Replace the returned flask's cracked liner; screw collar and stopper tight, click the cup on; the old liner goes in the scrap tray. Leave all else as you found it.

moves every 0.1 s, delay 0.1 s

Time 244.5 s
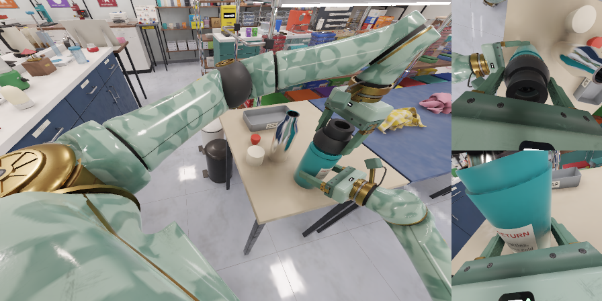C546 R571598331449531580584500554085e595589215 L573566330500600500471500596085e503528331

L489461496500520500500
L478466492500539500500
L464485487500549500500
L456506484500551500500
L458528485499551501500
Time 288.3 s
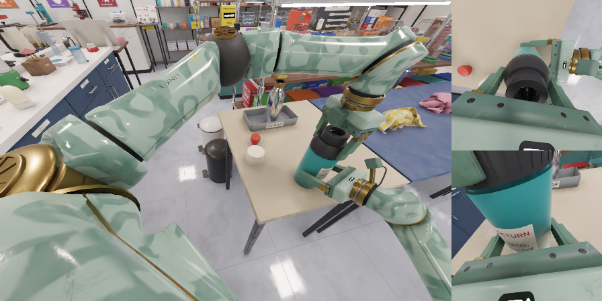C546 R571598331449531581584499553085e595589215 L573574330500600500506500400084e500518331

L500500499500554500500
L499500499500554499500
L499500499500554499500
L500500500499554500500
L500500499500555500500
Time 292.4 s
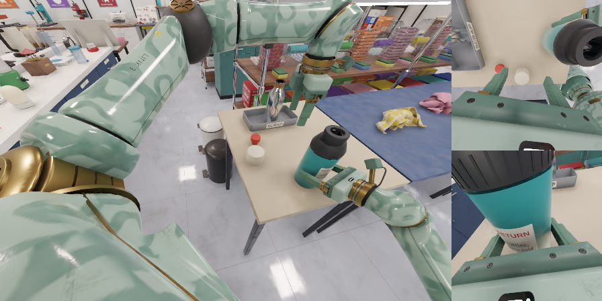C546 R572598331452531582586499550085e595590214 L552566354500600500518500402073e481513340

L483526520500448500500
L483528519500448500497
L484529518500448500500
L484529518500448501500
L484529517500448501500
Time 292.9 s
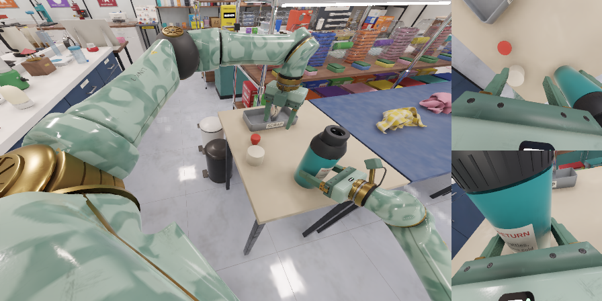C546 R572598331452531582586499550085e595590214 L543581364500600500590500456070e473523345

L484529518500447500496
L484530518501447500500
L485529517500448500500
L485528517500450500500
L487524514500457500500
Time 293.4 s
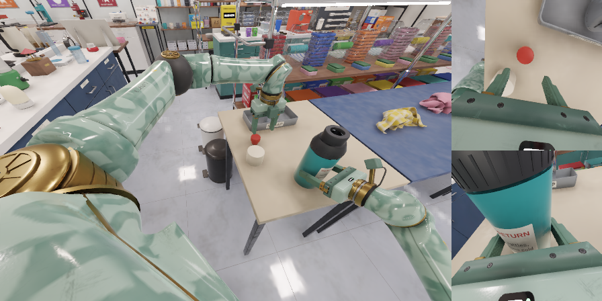C546 R572598331452531582586499550085e595590214 L535596374500600500589500546066e468533348

L490518511500468501500
L494511507500480500497
L497504502500491500500
L499500500
hold
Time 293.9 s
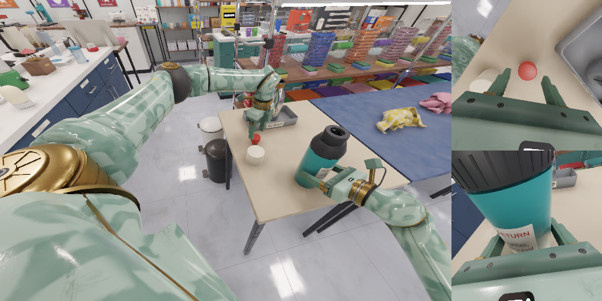C546 R572598331452531582586499550085e595590214 L532602377500600500569500572063e467537348

hold
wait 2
L500507499
L500515500
L500519500
L500516500
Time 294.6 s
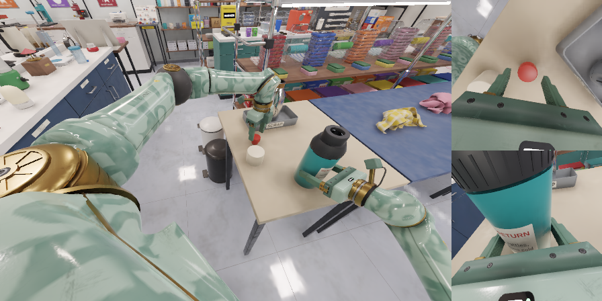C546 R572598331452531582586499550085e595590214 L533606377500600500569500572063e468540348

L500509499
hold
hold
hold
L499499500501500500460
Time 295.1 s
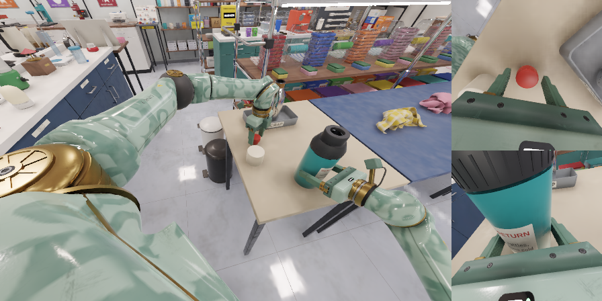C546 R572598331452531582586499550085e595590214 L533610377500600500569500572063e468541348

L499499500500500500460
L500499499500500500460
L500500499500500500490
L500496499500500500490
L499491500500500500490
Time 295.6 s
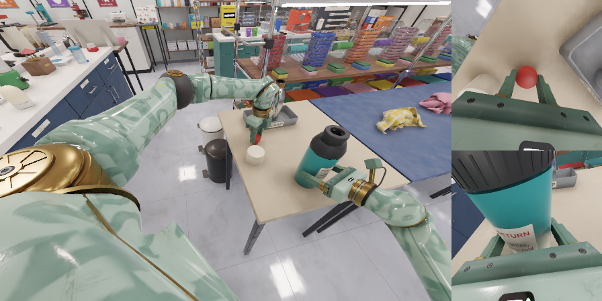C546 R572598331452531582586499550085e595590215 L533609377500600500569500572040e468541348

L501481498500497500500
L503470495500491500500
L508461489500486500500
L514458482500483500500
L519458476500482500500
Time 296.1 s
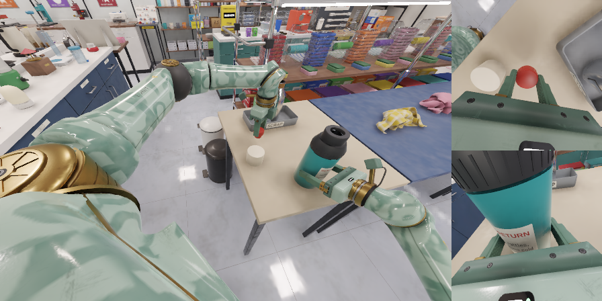C546 R572598331452531582586499550085e595590214 L536594373500600500556500583040e468534348

L521459473500482500500
L522460472500482500500
L522460472500482501500
L522460472499483501500
L522460473499483500500
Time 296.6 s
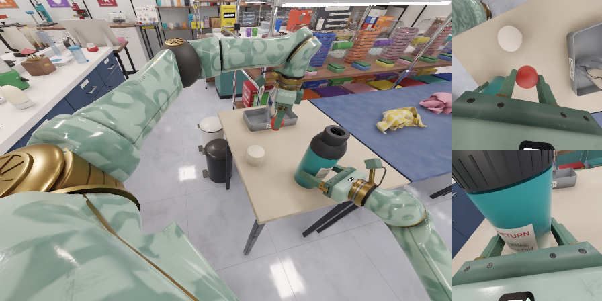C546 R572598331452531582586499550085e595590215 L548573359499600500526500597040e477523344

L522461473500482500500
L522461472500482500500
L523463471500482500500
L524464470500482500500
L526470467500482500500
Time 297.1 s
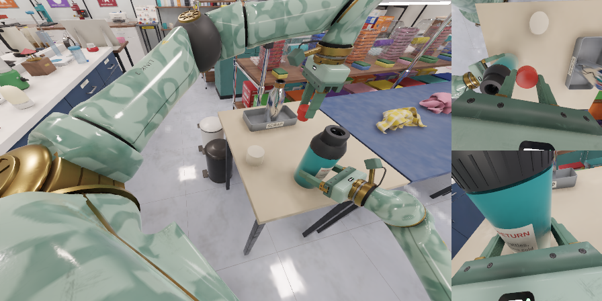C546 R572598331452531582586499550085e595590215 L560554345500600500493500600040e490513336

L529478464500481500500
L527490466500482500500
L522501472500485499500
L514507482500490499500
L506507492500495500500
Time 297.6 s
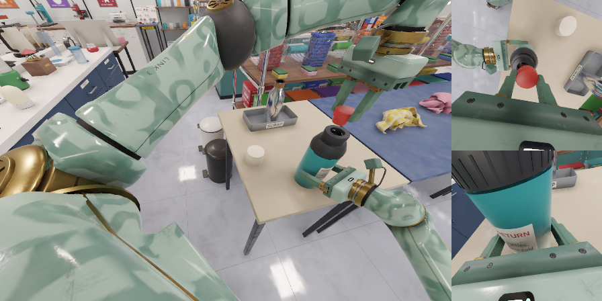C546 R572598331452531582586499550085e595590215 L572550330500600500466500594040e502511327

L501504498
hold
L499500500
hold
hold
L500504500
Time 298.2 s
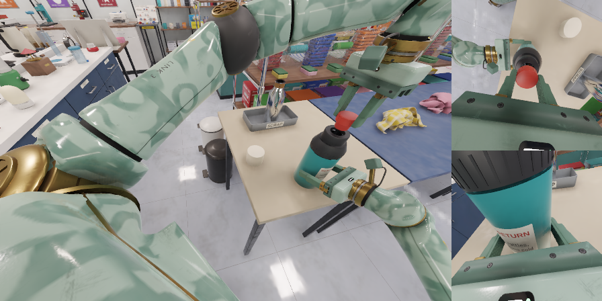C546 R572598331452531582586499550085e595590215 L573551329500600500464500593040e502512327

L501509501
L501511501
L500511500
L499510499
L499509499
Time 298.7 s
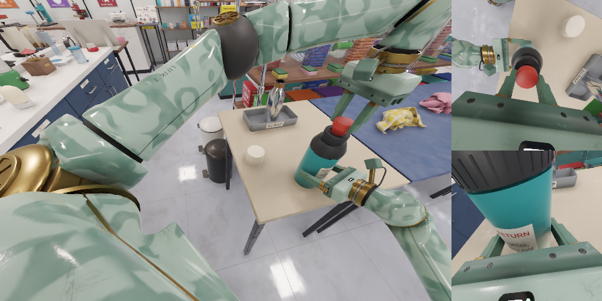C546 R572598331452531582586499550085e595590214 L573556330500600500464500593040e502515328

hold
hold
L499502500500523500500
L499502500500545500500
L500502500500556500500
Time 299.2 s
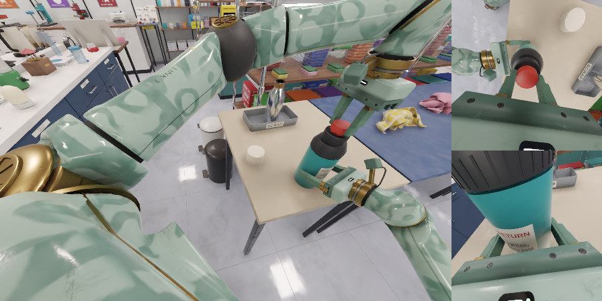C546 R572598331452531582586499550085e595590215 L573558330500600500494500600040e502515329

L500502500500557500500
L500502500500558499500
L500502500500557499500
L500502500500557500500
L500502500500558500500
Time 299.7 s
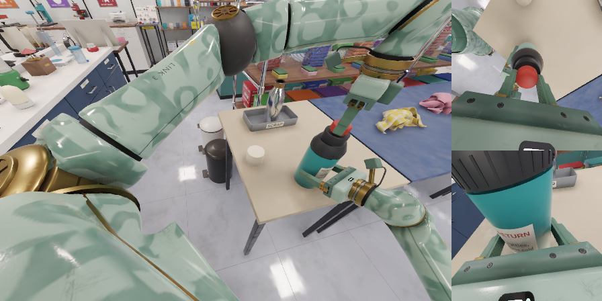C546 R572598331452531582586499550085e596590215 L573558330500600500582500558040e502512328

L500502500500558499500
L500502500500557499500
L500502500500557499500
L500502500500558499500
L501502500500558499500e499502501
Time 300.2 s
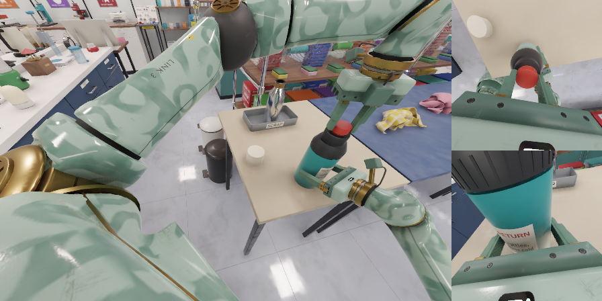C546 R572598331452531582586500550085e596590215 L573558330500600500592500461040e501510327

L501502500500558499500
L501502500500558499500
L501502500499557499500
L501502500499557499500
L501502500499558499500
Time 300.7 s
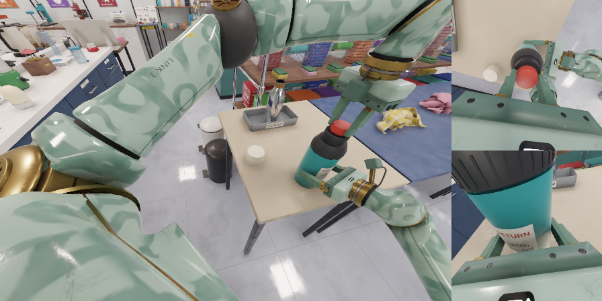C546 R572598331452531582586500550085e596590215 L573558330499600500516500401040e501509327

L500502499499558499500
L500502499499557499500
L500502499499558499500
L501502499499558500500
L501502499499558500500
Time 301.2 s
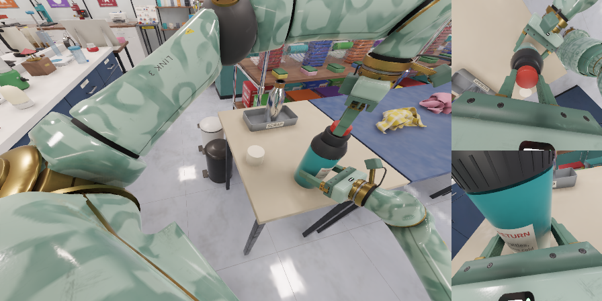C546 R572598331452531582586500550085e596590215 L573558330500600501418500443040e501508326

L500502499499557500500
L500502499499557500500
L500502499499558500500
L500502499499558500500
L500502499499554500500
